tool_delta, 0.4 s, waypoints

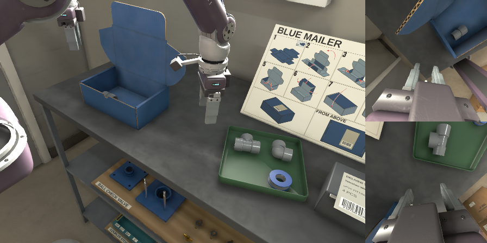R 83 399 563, 1 100 1, 13 1 -99, 72. L -349 335 833, -1 100 0, 12 0 -99, 34. Base. Camera 505, 2 62 79, 100 -4 0

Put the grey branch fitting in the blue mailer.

R607556525501503535500 L500500500500500500500 B500500500
